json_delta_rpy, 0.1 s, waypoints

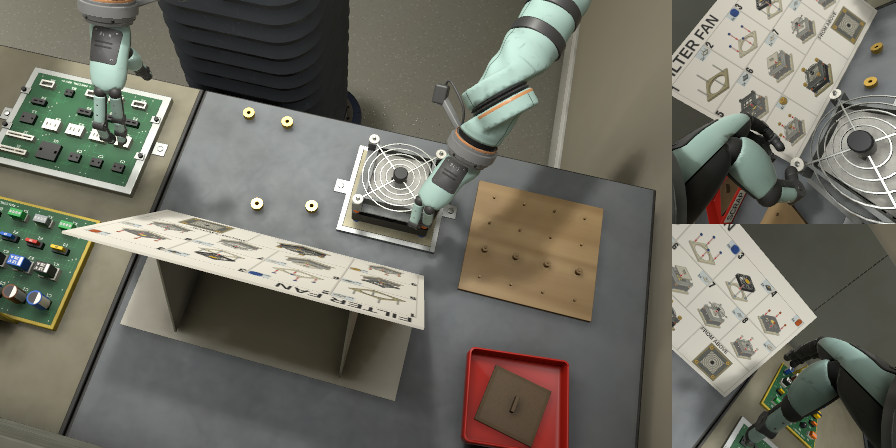R 462 16 244, 0 0 -100, 100 0 0, 81, tips 13 -10 103, 18 89 104, 3 90 105. L 443 417 99, 0 0 -100, -93 37 0, 13, tips 14 -21 91, 14 -58 91, 6 -37 62. Base. Camera 841 386 933, -38 -10 -92, -25 97 0

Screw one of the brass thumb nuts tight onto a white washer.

{"right": {"position": {"x": -0.1, "y": 0.4, "z": 0.0}, "rotation": {"roll": 0.1, "pitch": -0.1, "yaw": 0.0}}, "left": {"position": {"x": -5.0, "y": -4.2, "z": -2.0}, "rotation": {"roll": 0.2, "pitch": -0.2, "yaw": 0.2}, "thumb": {"thumb_x": -0.1, "thumb_y": 0.1, "thumb_z": 0.0}, "index": {"index_x": 0.2, "index_y": 0.6, "index_z": -0.1}, "middle": {"middle_x": 0.0, "middle_y": 0.0, "middle_z": 0.1}}, "base": {"forward": 0.1, "left": -0.1, "turn_left": 0.0}}
